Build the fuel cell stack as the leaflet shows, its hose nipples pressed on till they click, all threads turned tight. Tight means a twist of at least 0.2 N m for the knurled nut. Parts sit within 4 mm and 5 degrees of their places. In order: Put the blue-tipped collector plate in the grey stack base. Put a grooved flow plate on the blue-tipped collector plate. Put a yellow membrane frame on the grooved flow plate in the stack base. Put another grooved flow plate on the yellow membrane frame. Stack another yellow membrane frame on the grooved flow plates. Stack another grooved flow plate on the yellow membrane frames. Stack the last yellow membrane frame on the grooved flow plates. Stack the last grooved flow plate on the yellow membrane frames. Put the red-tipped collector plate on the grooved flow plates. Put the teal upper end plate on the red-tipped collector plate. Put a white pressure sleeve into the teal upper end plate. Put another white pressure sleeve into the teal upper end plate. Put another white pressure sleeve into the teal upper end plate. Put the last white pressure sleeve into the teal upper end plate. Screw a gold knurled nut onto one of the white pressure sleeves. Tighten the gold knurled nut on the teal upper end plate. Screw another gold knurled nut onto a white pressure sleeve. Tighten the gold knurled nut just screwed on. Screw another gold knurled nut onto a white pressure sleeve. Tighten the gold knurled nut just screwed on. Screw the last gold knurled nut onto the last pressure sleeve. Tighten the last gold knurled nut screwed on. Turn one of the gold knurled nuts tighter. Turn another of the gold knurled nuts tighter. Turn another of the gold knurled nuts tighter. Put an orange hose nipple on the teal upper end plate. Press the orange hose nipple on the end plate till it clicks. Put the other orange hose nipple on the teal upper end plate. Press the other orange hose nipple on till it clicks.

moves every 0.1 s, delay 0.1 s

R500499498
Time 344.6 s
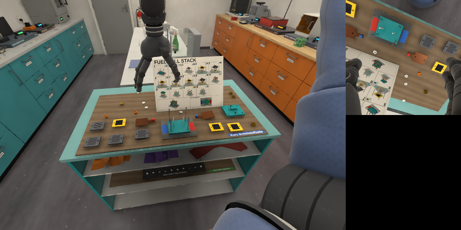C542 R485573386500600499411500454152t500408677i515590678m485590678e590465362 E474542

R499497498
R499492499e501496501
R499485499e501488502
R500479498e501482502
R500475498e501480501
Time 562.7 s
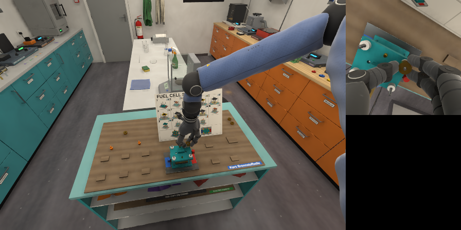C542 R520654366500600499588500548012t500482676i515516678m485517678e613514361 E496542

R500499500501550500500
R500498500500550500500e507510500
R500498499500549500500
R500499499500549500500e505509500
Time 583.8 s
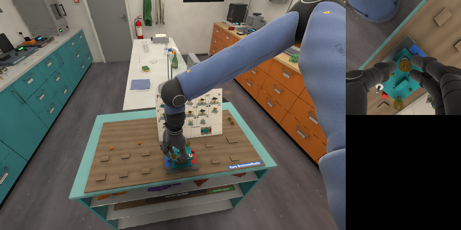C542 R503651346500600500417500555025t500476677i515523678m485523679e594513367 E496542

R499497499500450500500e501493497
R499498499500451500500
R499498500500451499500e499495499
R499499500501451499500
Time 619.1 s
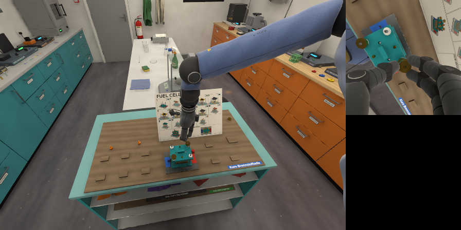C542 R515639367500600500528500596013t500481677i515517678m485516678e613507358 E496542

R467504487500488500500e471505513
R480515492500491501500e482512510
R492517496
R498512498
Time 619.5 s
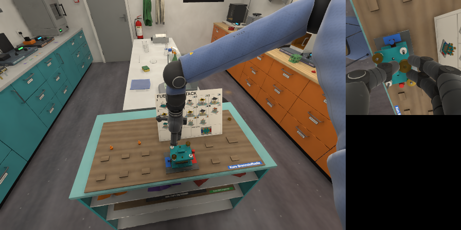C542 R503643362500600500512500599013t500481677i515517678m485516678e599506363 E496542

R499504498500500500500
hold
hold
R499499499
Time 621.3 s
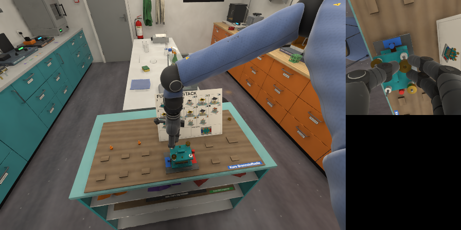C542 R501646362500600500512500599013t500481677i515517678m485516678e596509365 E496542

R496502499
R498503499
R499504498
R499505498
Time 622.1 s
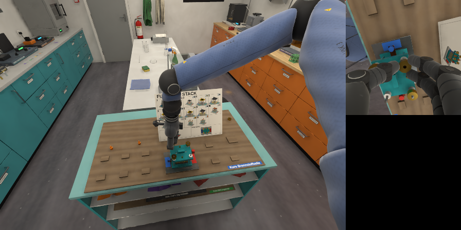C542 R499649362500600500512500599013t500481677i515517678m485516678e594512367 E496542

R499505499
R499505499
R499503499
R499498499
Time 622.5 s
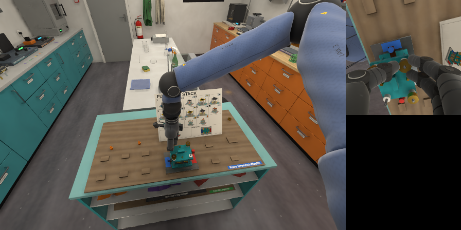C542 R499652362500600500512500599013t500481677i515517678m485516678e594514367 E496542

hold
hold
hold
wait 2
R499499499500508500500
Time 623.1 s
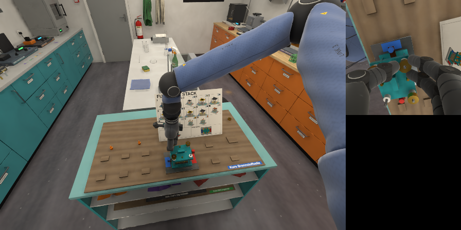C542 R499652362500600500512500599013t500481677i515517678m485516678e594514367 E496542

R499499499500519500500
R499499499500533500500
R498499499500544500500
R498499499500549500500e505510501
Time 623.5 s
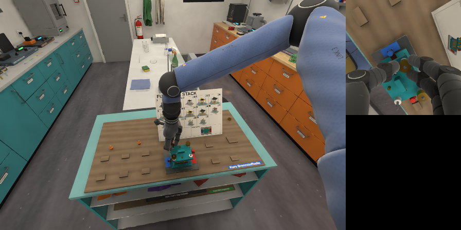C542 R499652362500600500546500589013t500481677i515517678m485516678e595516368 E496542

R499499500501550500500
R499499500501551500500
R499499500500551501500e507513501
R499499500500550501500
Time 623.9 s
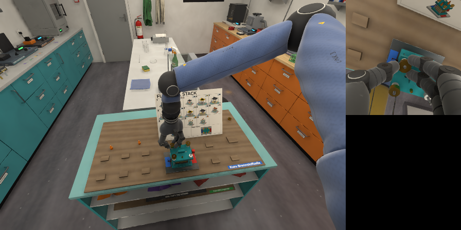C542 R499652362500600500594500535013t500481677i515517678m485516678e596520368 E496542

R499499500500550500500
R499499500500551500500e505510500
R500499500500551500500
R500499500500550500500
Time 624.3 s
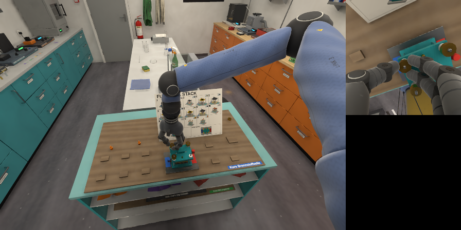C542 R499651363500600500593500463013t500481677i515517678m485516678e598524369 E496542

R500499500500550500500e506512501
R500499499501551500500
R500499499501551500500e505508500
R500499499500550501500
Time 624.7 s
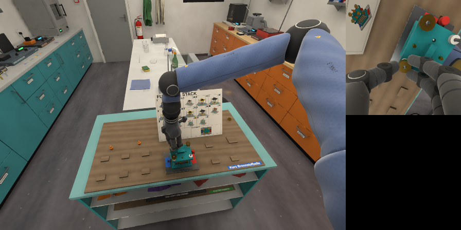C542 R499652363500600500544500410013t500481677i515517678m485516678e599529369 E496542

R501499499500549501500
R501499499500548500500e505509500
R500499498500548500500
R500499498500548500500
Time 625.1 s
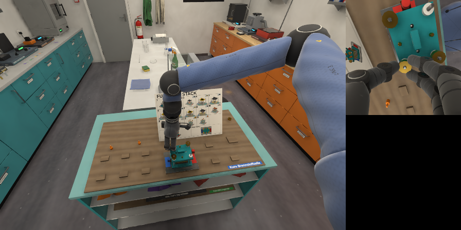C542 R499652363500600500474500403013t500481677i515517678m485516678e601532369 E496542

R500499498500548500500e504509500
R500499498500548500500
R500499498500548500500e503504500
R500499498500547500500e499489499
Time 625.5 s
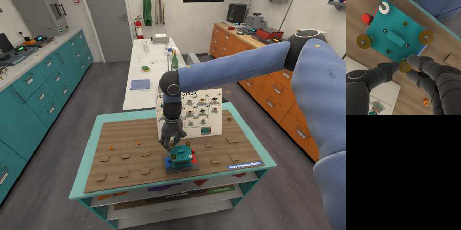C542 R500652363500600500418500443013t500481677i515517678m485516678e602536369 E496542

R500499498500547500500e499489499
R499499497500548500500
R499499498500548501500e504506499
R499499498500548501500
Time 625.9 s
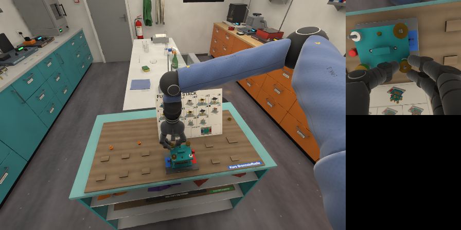C542 R500652363500600500400500509013t500482677i515517678m485517678e602534369 E496542

R499499498500549500500
R499499498500549500500e503509500
R498499498500548500500
R498499498500541500500
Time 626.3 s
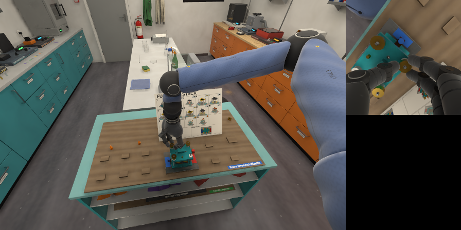C542 R500652362500600500430500572013t500482677i515517678m485517678e602536369 E496542

R499499499500523500500
R499499499
hold
hold
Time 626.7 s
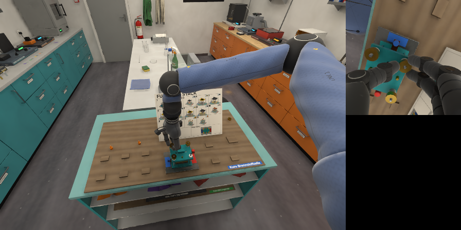C542 R500652362500600500454500589013t500482677i515517678m485517678e602538369 E496542

hold
Rt500504499i500497499m500497499e501495499
Rt500501500i500499500m500500501e500490499
Rt500498500i500502500m500502500
Rt500497500i500503500m500503500
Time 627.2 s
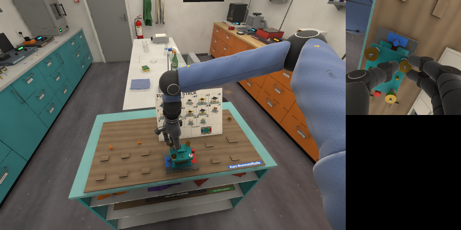C542 R500651362500600500454500589014t500481677i515517678m485517678e602535369 E496542

Rt500496499i500504499m500504499
Ri500504500m500504500
Rt500498500
Rm500502500
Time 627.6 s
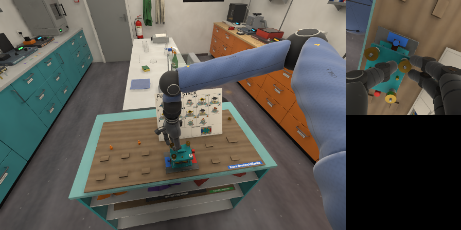C542 R500652362500600500454500589022t500477676i515521678m485521678e602535369 E496542

R499498499500497500500
R499496499500491500500
R499495499501478500500e501494499
R499494499501463500500e500488498
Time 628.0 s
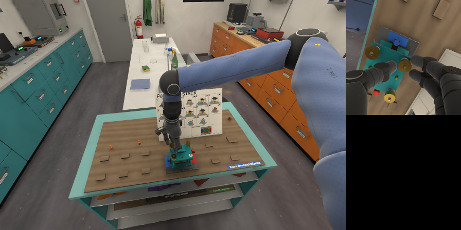C542 R500651362500600500449500586024t500476677i515522678m485523678e602535369 E496542

R499494500500454499500
R500496499500452499500
R499496500500451499500e501491499
R499498500500451499500e500492500
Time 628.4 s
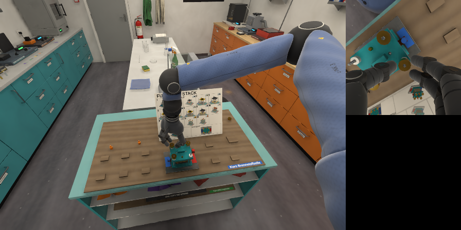C542 R500649362500600500409500541024t500476677i515523678m485523678e601530369 E496542

R499498500500450499500
R499500499500450500500e501493498
R499499499500451500500
R498498499500451499500
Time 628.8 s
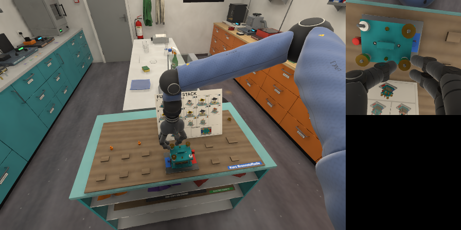C542 R500650363500600500405500470024t500476677i515523678m485523678e600527368 E496542

R498498500500451499500
R498500500500451499500e499494500
R499500499500451500500
R499499499500450500500e498489498
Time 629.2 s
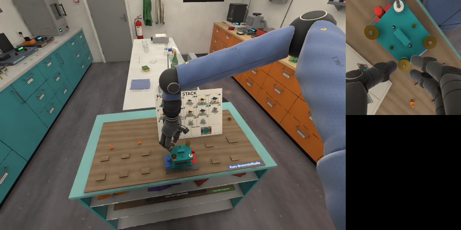C542 R499650363500600500448500415024t500476677i515523678m485523678e599524368 E496542

R499499499500450500500
R498498499501451500500
R498500498500451499500e497493500
R498499498500451499500
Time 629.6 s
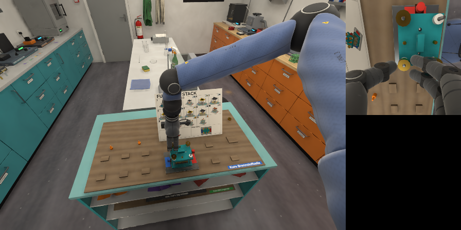C542 R499650363499600500518500402024t500476677i515523678m485523678e598519368 E496542

R498499499500450500500
R499499498500450500500e498491498
R499499498501451500500
R498499498501451500500
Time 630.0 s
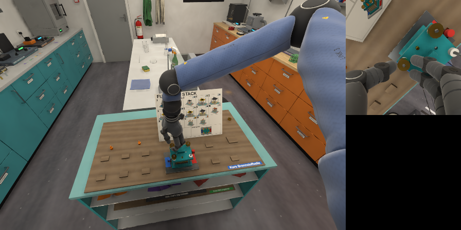C542 R499650363500600499579500439024t500476677i515523678m485523678e595516367 E496542

R499500499500451499500e496491499
R499499499500451499500
R499499498500451499500
R500499498500450500500e497490497
